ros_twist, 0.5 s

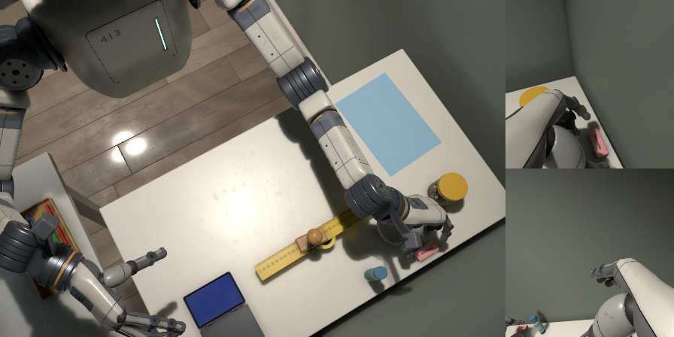R 497 -138 1073, 27 84 -47, 96 -20 20, 96, tips 15 -12 123, 21 106 124, 4 106 125, -13 107 122, -28 104 102. L 651 321 869, 56 -3 -83, -8 -100 -2, 43, tips 15 -7 124, 15 -87 125, 6 -43 74, -10 -40 66, -22 -39 60. Camera 572 -38 1805, -23 14 -96, 49 87 1

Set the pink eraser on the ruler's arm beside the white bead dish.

right_twist: {linear: {x: 0.000, y: 0.000, z: 0.000}, angular: {x: 0.00, y: 0.00, z: 0.00}}
right_gripper: {position: 0.096}
right_thumb: {thumb_x: 0.000, thumb_y: 0.000, thumb_z: 0.000}
right_index: {index_x: 0.000, index_y: 0.000, index_z: 0.000}
right_middle: {middle_x: 0.000, middle_y: 0.000, middle_z: 0.000}
right_ring: {ring_x: 0.000, ring_y: 0.000, ring_z: 0.000}
right_little: {little_x: 0.000, little_y: 0.000, little_z: 0.000}
left_twist: {linear: {x: 0.028, y: 0.030, z: -0.093}, angular: {x: 0.00, y: 0.00, z: -0.03}}
left_gripper: {position: 0.044}
left_thumb: {thumb_x: 0.000, thumb_y: 0.000, thumb_z: 0.000}
left_index: {index_x: 0.000, index_y: 0.000, index_z: 0.000}
left_middle: {middle_x: 0.000, middle_y: 0.000, middle_z: 0.000}
left_ring: {ring_x: 0.000, ring_y: 0.000, ring_z: 0.000}
left_little: {little_x: 0.000, little_y: 0.000, little_z: 0.000}
